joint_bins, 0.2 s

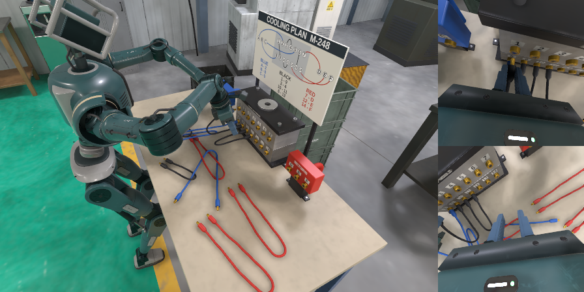R joints 132 61 -124 113 -92 78 68, 480 -318 235, 37 -13 -92, -33 -95 1, 28. L joints 100 -3 -109 70 -110 66 80, 600 -68 141, 58 1 -82, -1 -100 -2, 16. Torso joints 411. Base. Camera 109 -960 808, 32 67 -67, 90 -43 1

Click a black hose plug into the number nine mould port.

128 128 128 128 128 128 128 66 126 125 129 117 130 126 120 1 128 128 128 128
